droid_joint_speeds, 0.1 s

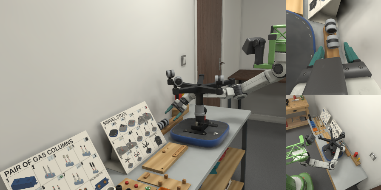R joints 30 55 -78 85 69 -44 -63, 995 220 114, 40 71 -57, 81 1 58, 68. Torso joints 402. Base. Camera 180 1740 729, 55 -80 -25, -83 -55 -6

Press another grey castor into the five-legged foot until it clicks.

[-0.15, -0.01, 0.02, -0.19, 0.03, 0.09, -0.07, 0.28, -0.001, 0.000, 0.000, 0.00]
